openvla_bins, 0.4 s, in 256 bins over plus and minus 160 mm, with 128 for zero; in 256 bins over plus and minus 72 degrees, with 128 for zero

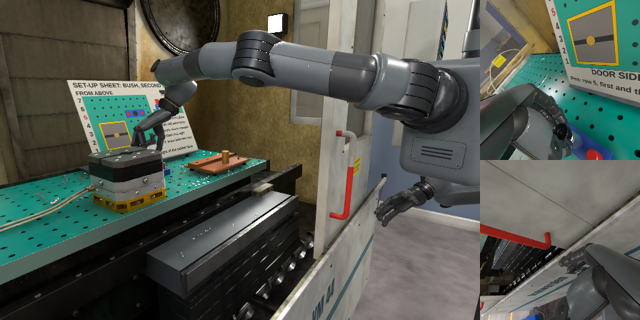R 499 157 894, -57 28 -78, -65 43 63, 96, tips 17 -13 122, 29 106 123, 6 107 125, -18 107 121. L -271 -21 851, 1 97 24, 90 -12 43, 20, tips 18 -29 123, 25 -65 124, 6 -65 123, -13 -41 60. Base. Camera 1216, -1 -97 -25

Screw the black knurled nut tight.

128 128 128 128 128 128 255 128 128 128 128 128 128 128 128 128 128 128 128 128 128 127 128 201 147 13 128 128 128 128 128 128 128 128 128 128 128 127 128 128 128
